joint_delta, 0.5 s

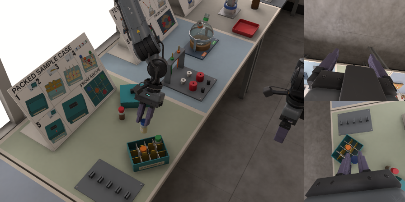R joints -18 79 -31 114 -12 -44 -71, 360 -473 152, 48 -23 -85, -44 -90 0, 24. L joints 20 -8 -34 93 11 -114 84, 463 -9 262, 0 -1 -100, 86 -51 1, 94. Torso joints 613. Base. Camera 1167 -409 1112, -69 -3 -73, -4 100 0

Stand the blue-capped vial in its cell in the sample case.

R570451520392425565470490 B500500500
